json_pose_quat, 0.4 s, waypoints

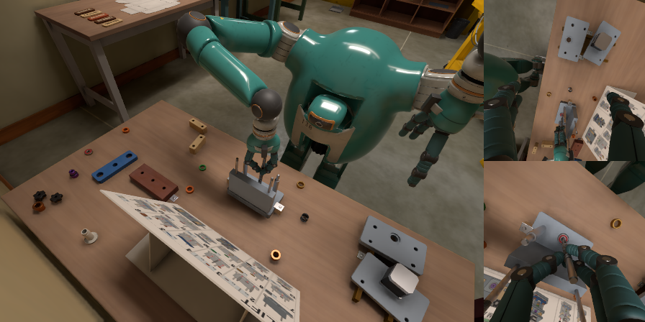R 391 -81 126, -4 5 -100, -57 82 6, 0, tips 0 -8 145, 12 10 147, -12 3 146. L 319 224 333, 1 0 -100, 98 22 0, 126, tips 0 75 145, 12 -74 147, -12 -74 147. Base. Camera 816 104 682, -56 -34 -75, -57 82 6
{"right": {"position": [0.391, -0.081, 0.126], "rotation": [0.014, 0.297, -0.954, -0.029], "gripper": 0.000, "thumb": [0.000, -0.008, 0.145], "index": [0.012, 0.010, 0.147], "middle": [-0.012, 0.003, 0.146]}, "left": {"position": [0.319, 0.224, 0.333], "rotation": [0.004, 0.626, 0.779, 0.000], "gripper": 0.126, "thumb": [0.000, 0.075, 0.145], "index": [0.012, -0.074, 0.147], "middle": [-0.012, -0.074, 0.147]}, "base": [0.000, 0.000, 0.000]}

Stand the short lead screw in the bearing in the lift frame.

{"right": {"position": [0.392, -0.083, 0.114], "rotation": [0.001, 0.297, -0.955, 0.005], "thumb": [0.000, -0.004, 0.143], "index": [0.012, 0.003, 0.144], "middle": [-0.012, 0.002, 0.145]}, "left": {"position": [0.318, 0.224, 0.334]}, "base": [0.000, 0.000, 0.001]}
